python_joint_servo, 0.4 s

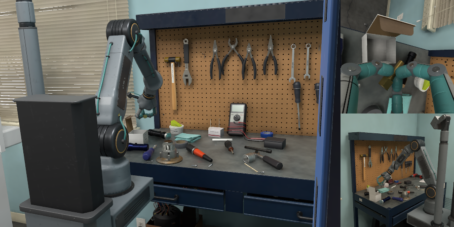R joints -1 21 115 58 34 -49, 595 127 154, 45 46 -76, 88 -34 32, 6, tips 0 -15 132, 7 2 131, -9 5 132. Torso joints 533. Camera -842 -600 498, 91 37 -21, 37 -93 -5
arm.servo_j([-0.024, 0.370, 2.002, 1.010, 0.597, -0.849])
arm.gripper.move(0.006)
arm.move_thumb(0.000, -0.015, 0.132)
arm.move_index(0.007, 0.002, 0.131)
arm.move_middle(-0.009, 0.005, 0.132)
torso.move(0.533)

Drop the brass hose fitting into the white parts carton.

arm.servo_j([-0.056, 0.433, 1.971, 1.097, 0.673, -1.015])
arm.gripper.move(0.000)
arm.move_thumb(0.000, -0.011, 0.129)
arm.move_index(0.008, 0.002, 0.132)
arm.move_middle(-0.005, -0.001, 0.128)
